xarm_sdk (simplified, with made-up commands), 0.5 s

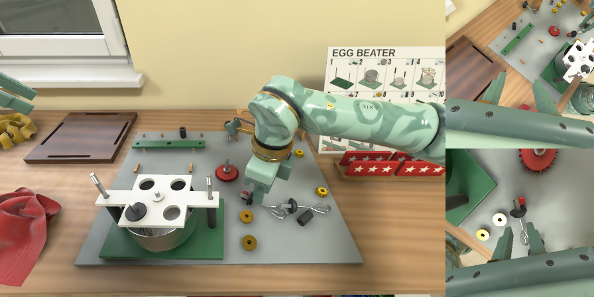R 466 -83 909, 0 1 -100, 88 -47 0, 26. L 540 366 1089, 30 -53 -79, -87 -48 0, 50. Base. Head 0 42. Camera 193 0 1280, 74 0 -67, 0 -100 0
right.set_servo_cartesian([465.9, -82.9, 908.7, -179.7, -0.2, 62.1])
right.set_gripper_position(201)
left.set_servo_cartesian([540.3, 366.1, 1089.5, -179.7, -37.4, -61.2])
left.set_gripper_position(383)
base.move(0.0, 0.0, 0.0)
head.move(0.0, 41.9)

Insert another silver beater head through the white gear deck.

right.set_servo_cartesian([469.4, -81.3, 868.0, -179.2, -1.0, 62.0])
left.set_servo_cartesian([540.4, 366.1, 1089.2, -179.7, -37.4, -61.2])
base.move(0.0, 0.1, 0.0)
